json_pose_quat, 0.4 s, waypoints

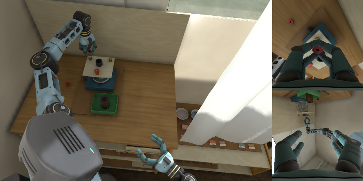R 357 38 220, -25 97 0, -97 -25 0, 80, tips 19 -48 131, 19 48 131, -19 48 131, -19 -48 131. L 358 682 239, 0 -1 -100, 98 22 0, 0, tips 20 2 130, 19 -5 130, -19 -5 129, -19 6 130. Base. Camera 137 -150 1052, 33 46 -82, 86 -51 5
{"right": {"position": [0.357, 0.038, 0.220], "rotation": [0.431, -0.559, 0.434, 0.559], "gripper": 0.080, "thumb": [0.019, -0.048, 0.131], "index": [0.019, 0.048, 0.131], "middle": [-0.019, 0.048, 0.131], "ring": [-0.019, -0.048, 0.131]}, "left": {"position": [0.358, 0.682, 0.239], "rotation": [0.004, 0.625, 0.781, -0.004], "gripper": 0.000, "thumb": [0.020, 0.002, 0.130], "index": [0.019, -0.005, 0.130], "middle": [-0.019, -0.005, 0.129], "ring": [-0.019, 0.006, 0.130]}, "base": [0.000, 0.000, 0.000]}

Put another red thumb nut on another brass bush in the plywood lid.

{"right": {"index": [0.019, 0.049, 0.131], "ring": [-0.019, -0.049, 0.131]}, "left": {"position": [0.358, 0.685, 0.239], "rotation": [0.000, 0.602, 0.798, -0.002], "thumb": [0.019, -0.004, 0.127], "index": [0.019, 0.005, 0.126], "middle": [-0.019, 0.004, 0.125], "ring": [-0.019, -0.005, 0.125]}}
